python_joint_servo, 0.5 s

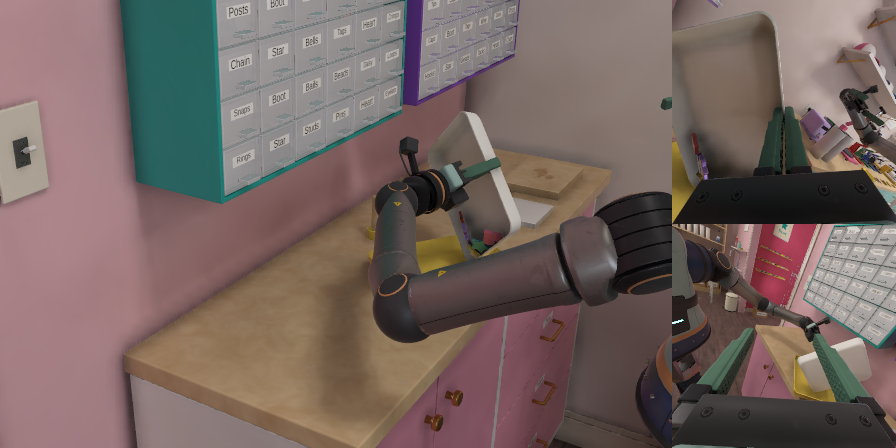R joints 73 48 -58 83 -23 77 -85, 441 -98 327, -26 96 -7, 93 27 25, 80. L joints 43 49 -39 83 -33 45 -39, 577 174 216, 46 -89 5, -66 -29 69, 3. Torso joints 347. Camera -673 757 693, 89 -22 -40, -24 -97 1
right.servo_j([1.271, 0.834, -1.010, 1.456, -0.397, 1.338, -1.492])
right.gripper.move(0.080)
left.servo_j([0.751, 0.863, -0.672, 1.443, -0.574, 0.785, -0.676])
left.gripper.move(0.003)
torso.move(0.347)

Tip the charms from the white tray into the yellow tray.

left.servo_j([0.595, 0.801, -0.483, 1.326, -0.374, 0.951, -0.830])
left.gripper.move(0.000)
